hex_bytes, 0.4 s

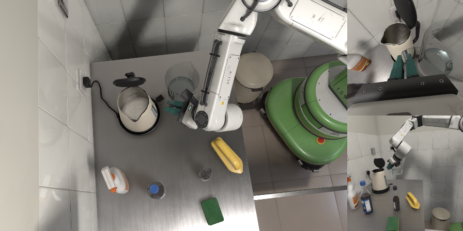R -24 1020 299, -69 64 32, 40 -3 92, 12. Camera 1249, -1 97 26, 100 1 0

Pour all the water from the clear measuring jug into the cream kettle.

97A500711B717CF8EEFF9
